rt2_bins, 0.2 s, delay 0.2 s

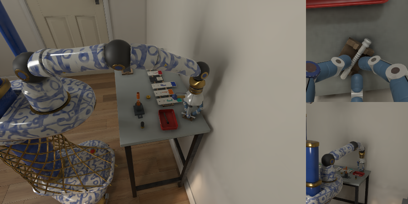R 698 -13 21, 3 0 -100, 53 85 1, 17, tips 0 -18 147, 10 5 147, -18 11 146. Base. Camera 445 -552 620, 8 72 -68, 100 -9 3

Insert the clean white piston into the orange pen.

0 128 128 128 128 128 128 253 128 134 126 123 125 123 136 124 124 128 128 128
